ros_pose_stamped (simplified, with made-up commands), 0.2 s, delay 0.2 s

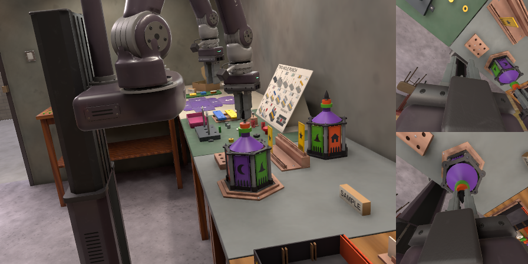R 321 4 231, 0 0 -100, 79 -61 0, 14. L 291 331 298, 0 0 -100, 52 -85 0, 26. Base. Camera 84 -974 475, 9 96 -27, 99 -13 -11
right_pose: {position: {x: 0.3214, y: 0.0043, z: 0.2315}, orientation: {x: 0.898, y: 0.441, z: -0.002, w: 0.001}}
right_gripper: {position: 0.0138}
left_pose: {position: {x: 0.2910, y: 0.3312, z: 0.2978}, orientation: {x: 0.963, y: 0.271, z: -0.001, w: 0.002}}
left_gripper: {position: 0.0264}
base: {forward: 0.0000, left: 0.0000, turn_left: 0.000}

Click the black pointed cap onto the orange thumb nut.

right_pose: {position: {x: 0.3211, y: 0.0040, z: 0.2228}, orientation: {x: 0.898, y: 0.441, z: -0.002, w: 0.001}}
right_gripper: {position: 0.0000}
left_pose: {position: {x: 0.2911, y: 0.3315, z: 0.2976}, orientation: {x: 0.963, y: 0.271, z: -0.001, w: 0.001}}
base: {forward: -0.0001, left: 0.0000, turn_left: 0.000}
